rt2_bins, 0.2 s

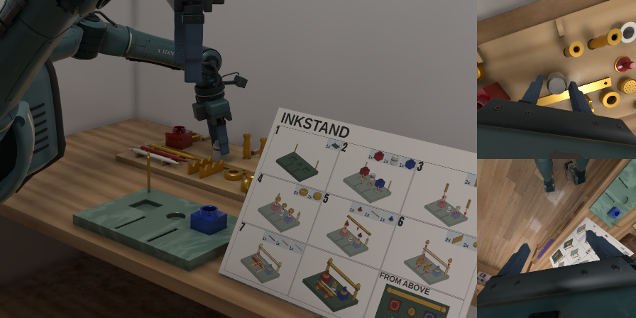R 332 -117 402, 0 0 -100, 0 100 0, 110. L 498 627 49, 20 4 -98, 19 -98 0, 50. Base. Camera 213 -1132 613, 17 93 -32, 98 -17 3

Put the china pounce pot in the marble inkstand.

0 128 128 128 128 128 128 0 128 128 126 128 128 128 140 128 128 128
